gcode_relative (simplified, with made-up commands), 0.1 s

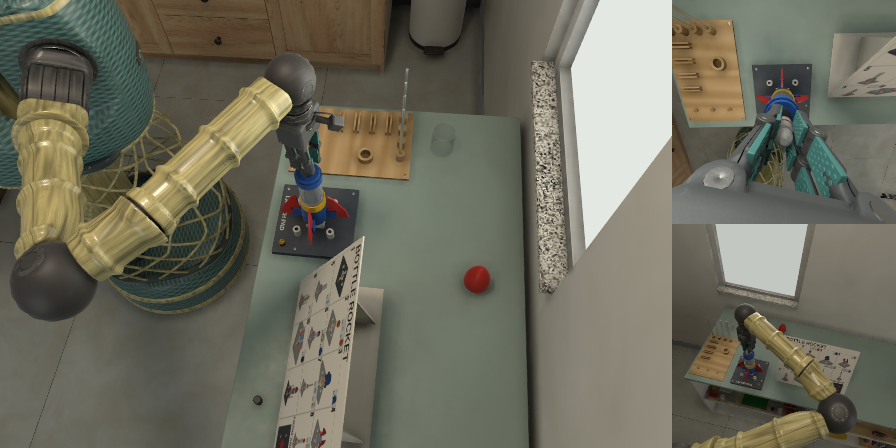R 562 -427 272, 0 -1 -100, -56 -83 1, 17. Base. Camera 576 -1101 1236, 2 47 -88, 99 -16 -6

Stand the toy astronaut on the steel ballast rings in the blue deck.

G91 G1 X0.3 Y1.5 Z-0.6 A0.5 B-0.2 C-0.6 S11.4
